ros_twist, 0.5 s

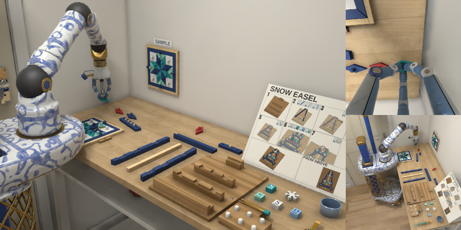R 539 294 74, 2 1 -100, 55 83 2, 8, tips 0 -12 146, 9 5 146, -12 7 146. Base. Camera -521 -1190 696, 67 64 -37, 69 -72 0

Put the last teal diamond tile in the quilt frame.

twist: {linear: {x: -0.173, y: -0.195, z: 0.041}, angular: {x: 0.00, y: 0.00, z: 1.13}}
gripper: {position: 0.000}
thumb: {thumb_x: 0.000, thumb_y: 0.000, thumb_z: 0.000}
index: {index_x: 0.000, index_y: 0.000, index_z: 0.000}
middle: {middle_x: 0.000, middle_y: 0.000, middle_z: 0.000}
cmd_vel: {linear: {x: 0.000, y: 0.000}, angular: {z: 0.000}}
